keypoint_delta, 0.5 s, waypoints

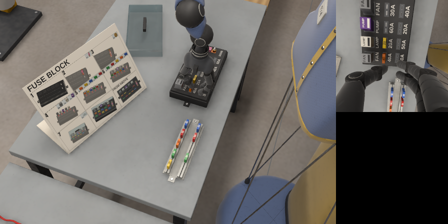R 111 1151 944, 0 100 0, 94 0 -35, 21, tips 0 -23 177, 15 21 178, -15 21 178. Base. Camera 1251, 0 81 58, 100 0 0

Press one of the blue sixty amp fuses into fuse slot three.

R502519340497500501506500499t500501500i500500500m500500500 B500500500
